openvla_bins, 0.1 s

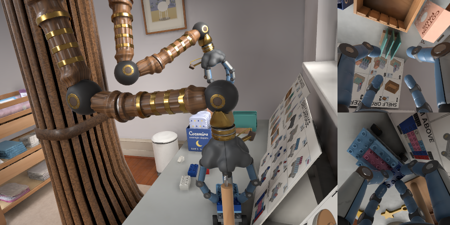R 162 230 676, 13 95 29, -15 31 -94, 14, tips 0 -16 177, 33 0 177, 0 18 177, -35 -1 177. L 275 -150 1267, 43 86 28, -63 6 78, 80, tips 0 50 179, 50 0 179, 0 -50 179, -50 0 179. Camera 526, -13 -95 -29

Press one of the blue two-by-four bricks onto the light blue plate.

128 127 127 128 128 128 1 128 128 128 128 128 128 128 128 128 128 128 128 128 128 128 128 128 128 104 128 128 128 128 128 128 128 128 128 128 128 128
